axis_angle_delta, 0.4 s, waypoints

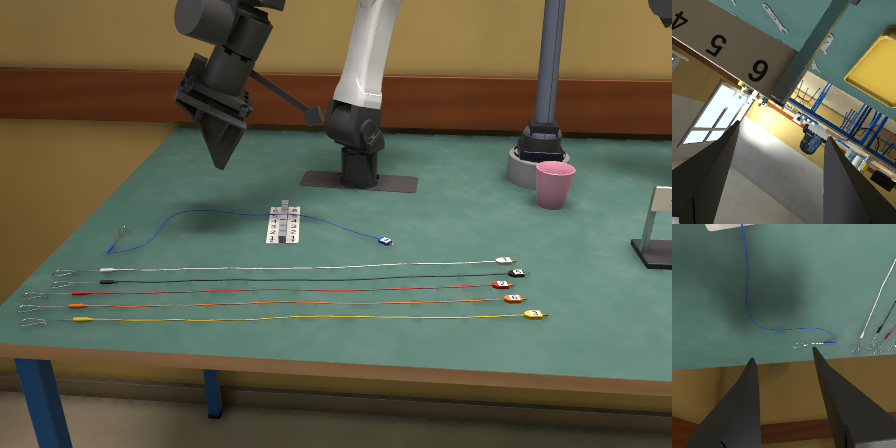R 252 -471 109, 12 -47 -87, 96 27 -1, 49. L 278 342 127, 86 -33 -39, 17 91 -39, 75. Camera 1077 -160 435, -88 -16 -45, -17 98 0

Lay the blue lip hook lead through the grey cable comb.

right position: 1.4 0.2 3.7; rotation: -0.74 0.05 0.68 0.2; gripper: 4.9
